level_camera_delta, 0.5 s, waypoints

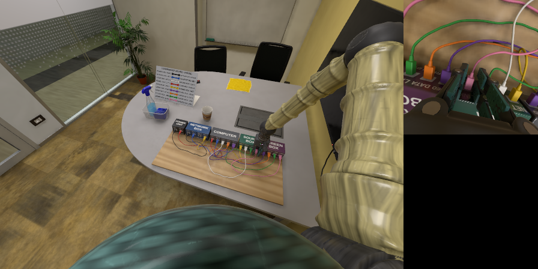R 366 823 570, 0 100 0, -95 0 32, 23. Camera 887, 0 75 66, 100 0 0

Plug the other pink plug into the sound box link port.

R498479495500499499498
